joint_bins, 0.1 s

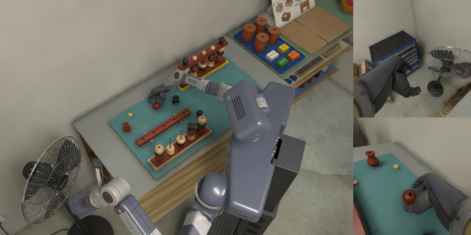R joints 55 52 -67 37 92 -49 -34, 589 -396 51, -1 40 -91, 100 1 -1, 35, tips 15 13 124, 15 81 126, 6 43 74, -10 41 66, -22 39 60. L joints 80 99 -59 100 78 -85 74, 497 383 495, 29 -29 -91, -70 -71 0, 37, tips 15 -11 124, 15 -83 126, 6 -43 74, -10 -40 66, -21 -39 59. Torso joints 687. Base. Camera 31 686 1650, 21 -53 -82, -93 -38 1

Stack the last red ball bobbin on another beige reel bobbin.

127 127 129 126 129 129 125 79 128 129 128 128 126 128 128 128 128 128 128 128 128 128 128 128 128 128 128 128 128 128 99 128 128 128 128 128 128 128 128 128 128 128 128 128 128 128 128 128 128 128
